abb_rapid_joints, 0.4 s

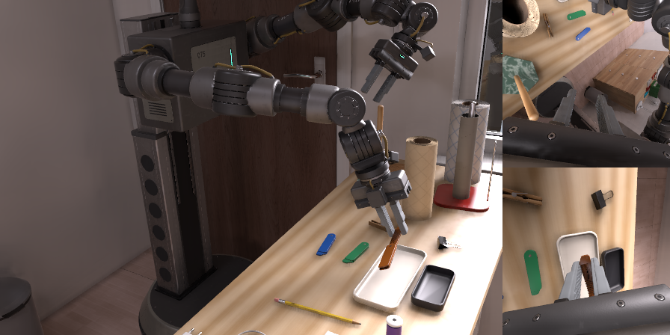R joints 91 14 -105 40 -59 4 22, 782 -241 859, 39 6 -92, 91 12 40, 17. L joints 112 -9 -135 29 -53 92 -63, 629 -8 1085, -34 -54 -77, -51 -58 64, 34. Torso joints 661. Camera 1062 -1145 1409, -54 75 -39, 83 56 -7
T_ROB_R: MoveAbsJ [91.3,13.9,-104.7,39.7,-59.3,3.9,22.2], vmax, fine, tool0;
T_ROB_R: g_MoveTo 17.1;
T_ROB_L: MoveAbsJ [111.9,-9.0,-134.9,29.4,-52.7,92.2,-63.4], vmax, fine, tool0;
T_ROB_L: g_MoveTo 33.7;
Set_torso [661.4];

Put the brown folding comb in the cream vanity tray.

T_ROB_R: MoveAbsJ [89.5,12.3,-105.6,35.9,-57.7,4.4,21.2], vmax, fine, tool0;
T_ROB_R: g_MoveTo 0.4;
T_ROB_L: MoveAbsJ [111.9,-9.0,-135.0,29.3,-52.5,92.3,-63.4], vmax, fine, tool0;
